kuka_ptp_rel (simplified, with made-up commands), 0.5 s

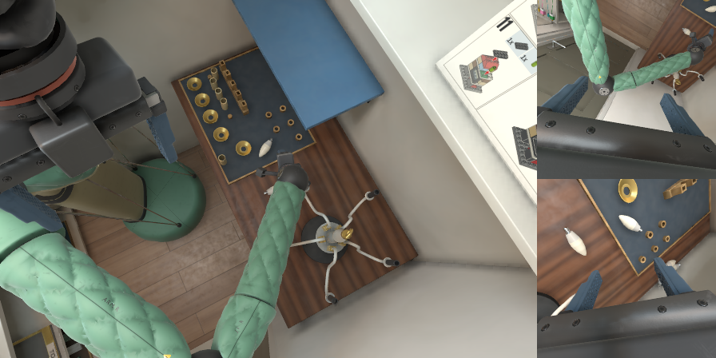R joints 87 46 -113 109 98 -42 50, 705 -119 243, -1 48 -88, -6 87 48, 79. L joints 124 2 -71 91 126 -89 43, 463 -317 933, -6 -28 -96, 83 51 -20, 110. Torso joints 920. Base. Camera 601 -400 1215, 5 24 -97, 99 -11 2

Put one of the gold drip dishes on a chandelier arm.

R: PTP_REL {A1 -6.20, A2 -6.27, A3 -2.97, A4 3.05, A5 -16.79, A6 6.43, A7 -36.87}
L: PTP_REL {A1 0.02, A2 -0.11, A3 -0.02, A4 -0.17, A5 0.00, A6 -0.05, A7 -0.05}
